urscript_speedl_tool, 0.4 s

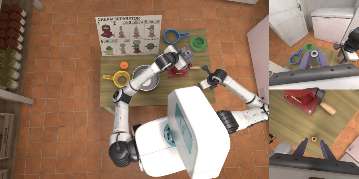R 449 1186 292, 0 100 0, 90 0 43, 56. L 301 951 437, 66 60 46, 57 0 -82, 32. Base. Camera 1979, 0 97 23, 100 0 0

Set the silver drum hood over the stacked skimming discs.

speedl(in_tool([0.000, 0.000, 0.000, 0.00, 0.00, 0.00]), a=5) # right
rq_move(143) # right
speedl(in_tool([-0.069, 0.000, 0.052, 0.00, 0.00, 0.00]), a=5) # left
rq_move(255) # left
set_base([0.000, 0.000, 0.000])
